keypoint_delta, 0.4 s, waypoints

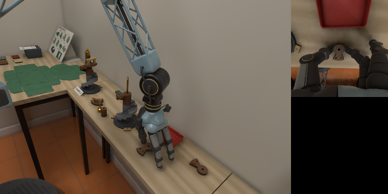R 59 524 528, 2 100 0, 63 -1 -77, 37, tips 0 -32 176, 30 97 176, 0 28 178, -30 96 176. Camera 550, 4 50 86, 100 -9 0

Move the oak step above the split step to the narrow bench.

R499468500492501510508501490t500495500i500521486m500508500r500523486
